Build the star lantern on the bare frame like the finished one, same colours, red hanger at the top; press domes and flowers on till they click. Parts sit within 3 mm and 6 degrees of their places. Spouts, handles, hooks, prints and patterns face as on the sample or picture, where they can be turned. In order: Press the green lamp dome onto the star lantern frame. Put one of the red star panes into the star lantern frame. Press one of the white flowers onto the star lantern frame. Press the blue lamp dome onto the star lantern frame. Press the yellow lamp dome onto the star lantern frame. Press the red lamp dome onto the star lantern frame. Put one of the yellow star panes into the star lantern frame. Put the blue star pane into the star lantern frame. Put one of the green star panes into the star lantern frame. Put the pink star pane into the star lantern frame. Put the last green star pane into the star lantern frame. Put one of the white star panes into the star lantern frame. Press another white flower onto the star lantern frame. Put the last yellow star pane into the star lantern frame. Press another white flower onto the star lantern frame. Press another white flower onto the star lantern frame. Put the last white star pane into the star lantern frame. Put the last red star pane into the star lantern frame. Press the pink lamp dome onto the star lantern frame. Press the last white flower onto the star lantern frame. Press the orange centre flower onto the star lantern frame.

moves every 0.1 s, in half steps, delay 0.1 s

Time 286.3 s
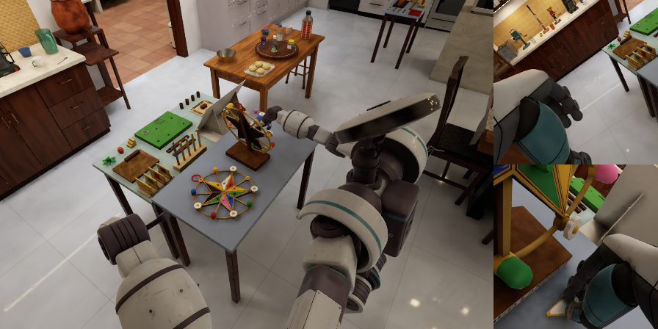C546 R510818617497600501406497534004t521545653i534568655m509570654e619756534 L417689353497600502578504438050t521477653i534407655m509407655e509664250

Rt501508498i499497499
Ri499496499m500497499
hold
hold
R506492500500498500500
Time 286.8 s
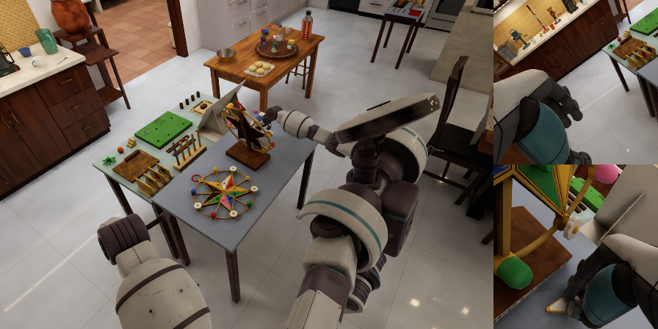C546 R510818617497600501406497534001t521547653i534567655m509570654e619756534 L417689353497600502578504438050t521477653i534407655m509407655e509664250

R521484500500494500500
R548482500500486500500
R574488497500476500500
R593494496500470500500t500507498i499496499m500497499
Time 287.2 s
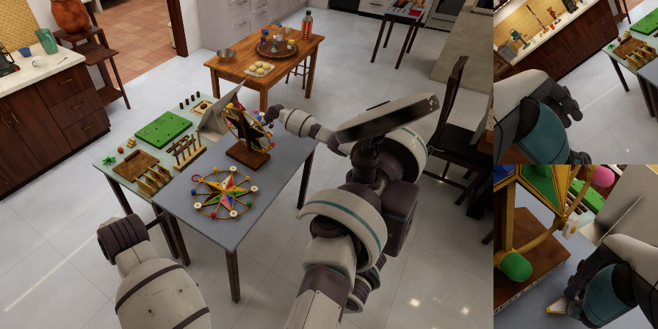C546 R516815617497600501404497528001t521547653i534567655m509570654e627755535 L416689353497600502578504438050t521477653i534407655m509407655e509664250

R597496496498468501500t500508497i499495498m500496498
R599502496498466501500t501509497
R596506494498466499500t501510497i499495498m499495498
R582510496498470499500
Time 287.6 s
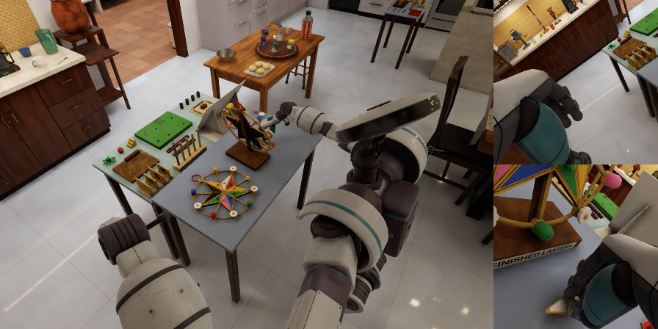C546 R536814616496600501400496506001t521547653i534567654m509570654e640753535 L417689353497600502578504438050t521477653i534407655m509407655e509664250

R562510498498478501500
R537514497500486500500
R518518497499494498500t500507498i499496499m500497499
R504512499t500502500i500499500m500499500
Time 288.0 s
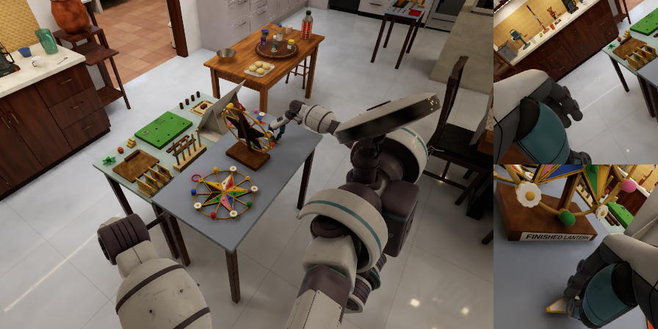C546 R547817616496600500400496492000t521547653i534566654m508569654e644752535 L417689353497600502578504438050t521477653i534407655m509407655e509664250

Rt500499500i500501500m500501500
hold
Rt500499500i500501500
Rt500499500i500501500m500501500
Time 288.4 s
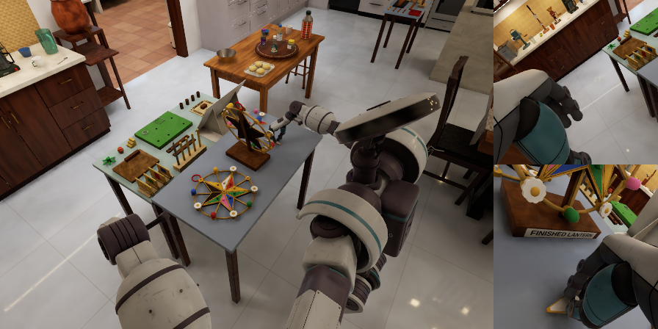C546 R548818616497600500400497492003t521546653i534568655m508571654e643752535 L417689353497600502578504438050t521477653i534407655m509407655e509664250

Rt500497500i500503500m500503500
Rt500493500i500510500m500508500
Rt500491500i499514499m501512500
Ri500509500m501507500
Rm500502500
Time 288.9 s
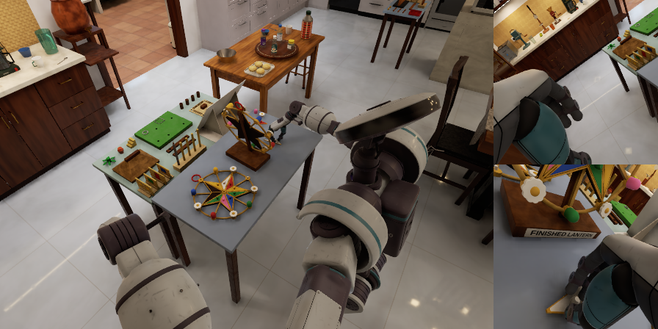C546 R548818616497600500400497492021t521538653i534579654m509581654e643752535 L417689353497600502578504438050t521477653i534407655m509407655e509664250

Rm500498500
Ri500499500
hold
R500498500500502500500
R500490500500514500500
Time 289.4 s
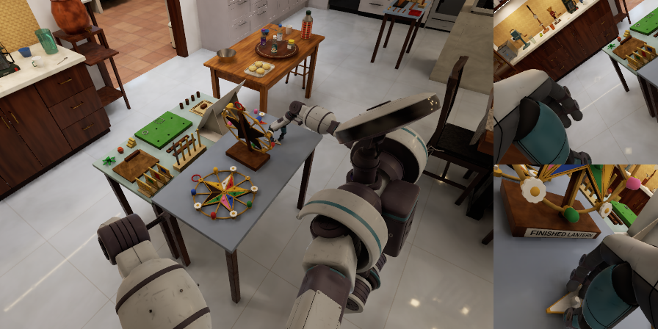C546 R548818616497600500400497492023t521536653i534580654m509580654e643752535 L417689353497600502578504438050t521477653i534407655m509407655e509664250

R500480500500528500500
R502478499500544500500
R502484499500552500500
R499494498501558502500
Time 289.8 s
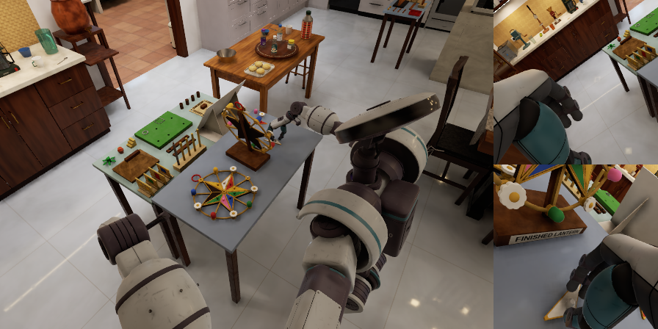C546 R548814616498600500402498520023t521536653i534580654m509580654e652753533 L417689353497600502578504438050t521477653i534407655m509407655e509664250

R497500497501558502500
R499500498501558502500
R500498500500558500500
R500500500500558500500
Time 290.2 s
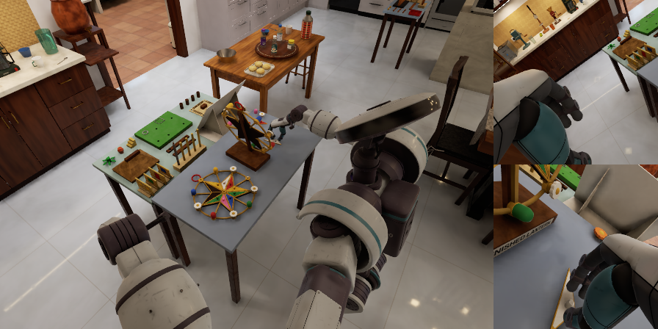C546 R548814616497600501418497557023t521536653i534580654m509580654e658756529 L417689353497600502578504438050t521477653i534407655m509407655e509664250

R499502498500558500500
R500500500502550501500
R500500500502538499500
R500500500502522499500
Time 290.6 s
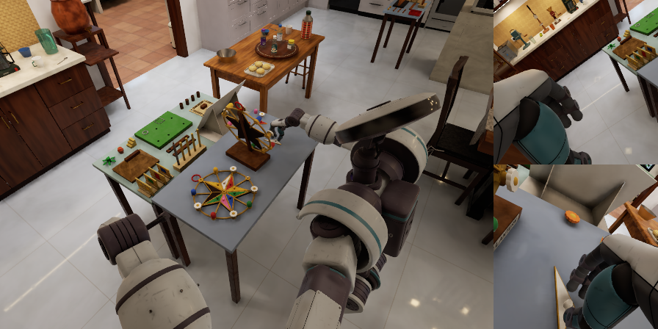C546 R548813616497600502443496582023t521536653i534580654m509580654e656762524 L417689353497600502578504438050t521477653i534407655m509407655e509664250

hold
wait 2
R500502500
hold
R499502498
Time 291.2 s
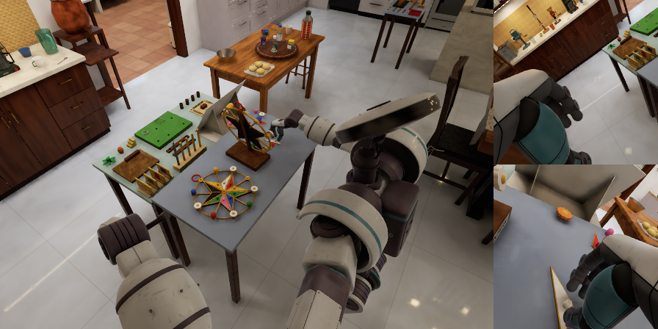C546 R548814616498600503446496584023t521536653i534580654m509580654e655763523 L417689353497600502578504438050t521477653i534407655m509407655e509664250

R499502498
hold
hold
hold
R498510501
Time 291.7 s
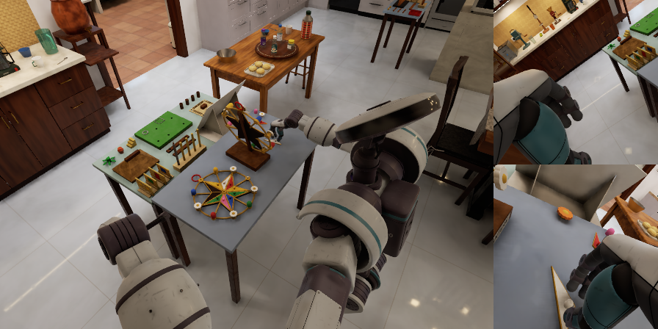C546 R548814616498600503446496584023t521536653i534580654m509580654e655763523 L417689353497600502578504438050t521477653i534407655m509407655e509664250

R498518501
R498522501
R499516502
hold
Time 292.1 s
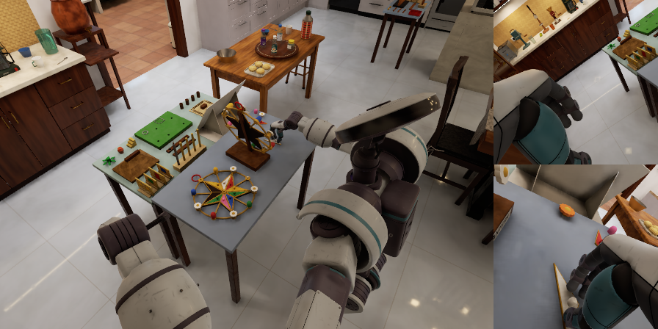C546 R547818616498600503446496584023t521536653i534580654m509580654e654764522 L417689353497600502578504438050t521477653i534407655m509407655e509664250

R500504500
Rt500501500i500499500
Rt500504500i500496500m500496500
Rt500504500i500496500
Rt500505500i500495500m500496500
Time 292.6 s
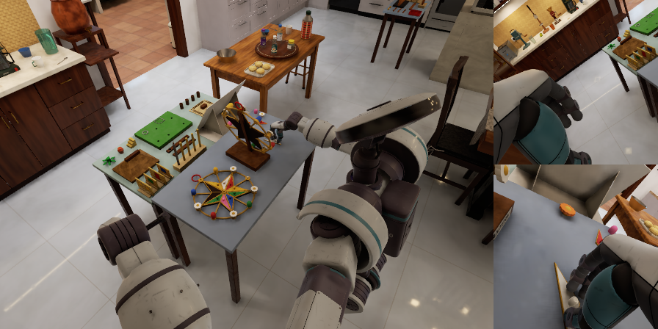C546 R547818616498600503446496584020t521537653i534578654m509578654e654764522 L417689353497600502578504438050t521477653i534407655m509407655e509664250

R500504500500500500500t500505500i500495500m500496500
Rt500505500i500495500m500496500
Rt500505500i500495500m500496500
Rt500506500i500495500m500496501
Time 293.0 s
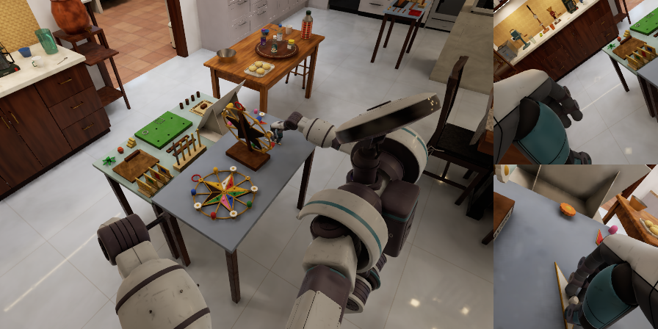C546 R547818615498600503446497584010t521541654i534572655m509573654e654764522 L417689353497600502578504438050t521477653i534407655m509407655e509664250

R499504502t500506500i500495500m500496501
Rt500506500i499500500m500495500
Rt500503499i499498499m500499499
Rt501507498i499497499m500498499
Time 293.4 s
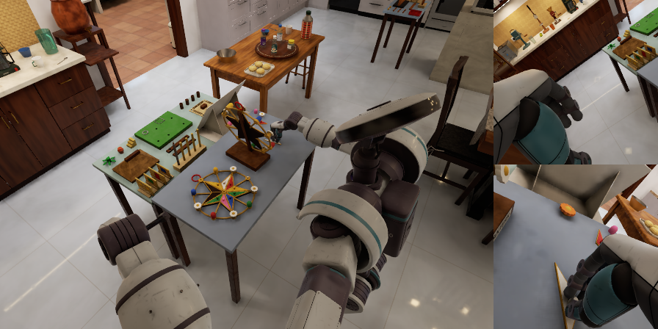C546 R547817616498600503446497584003t521545654i534569655m509569655e654764522 L417689353497600502578504438050t521477653i534407655m509407655e509664250

Rt501510496i499494498m500496497
Rt501512496i499494498m500495497
hold
hold
R502488499
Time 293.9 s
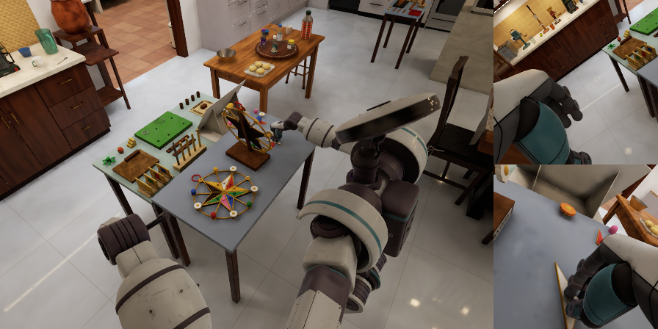C546 R547818616498600503446497584001t521547653i534568655m509569654e654764522 L417689353497600502578504438050t521477653i534407655m509407655e509664250

R505470494
R512446476500496500500
R523434451500492500500
R534434425500486500500
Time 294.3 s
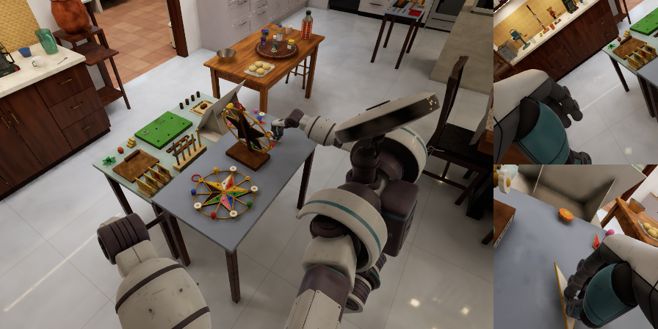C546 R549808611498600503444496583001t521547653i534568655m509569654e660762522 L417689353497600502578504438050t521477653i534407655m509407655e509664250

R540440411500484500500
R544448402498484501500
R543458398498482501500
R541468392498482501500
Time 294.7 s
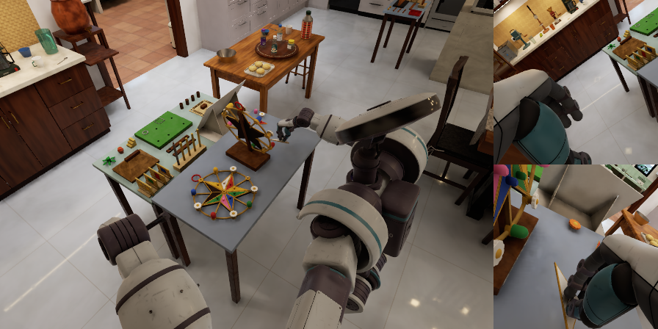C546 R558797592497600504435495576001t521547653i534568655m509569654e679756518 L417689353497600502578504438050t521477653i534407655m509407655e509664250

R538478389500480500500e585462471
R535490385500480500500
R530500383498480501500
R519514382498480501500
